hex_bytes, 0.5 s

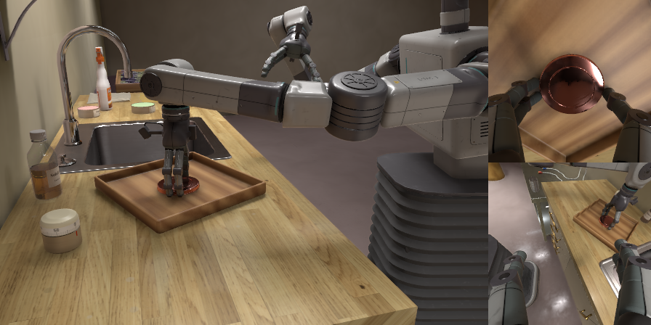R 131 146 1137, -17 61 -77, -98 -18 7, 126, tips 0 -75 146, 12 74 147, -12 74 147. L -148 349 851, 0 100 0, 7 0 100, 92, tips 0 58 146, 12 -51 146, -12 -50 146. Camera 376, 0 34 94, 100 0 0

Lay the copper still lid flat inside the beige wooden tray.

7FE8007FF8008008000008008008008008008008008008007F980A815800800800637800800800800800800800800800
